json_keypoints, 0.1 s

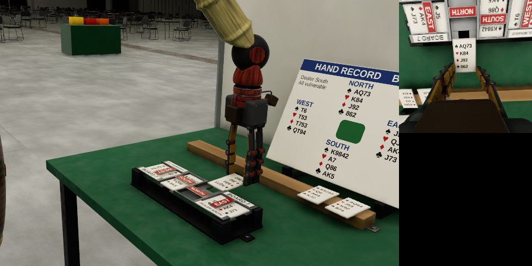R 655 -292 924, 0 0 -100, 3 100 0, 56. Base. Camera -21 -907 1290, 63 72 -29, 76 -65 4
{"arm": {"points": [655.2, -292.8, 1044.4, 654.2, -330.5, 924.3, 656.2, -254.4, 924.5]}, "base": [0.0, 0.0, 0.000]}

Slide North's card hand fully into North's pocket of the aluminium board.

{"arm": {"points": [650.3, -292.2, 1044.5, 649.1, -327.1, 924.4, 651.0, -256.7, 924.6]}}
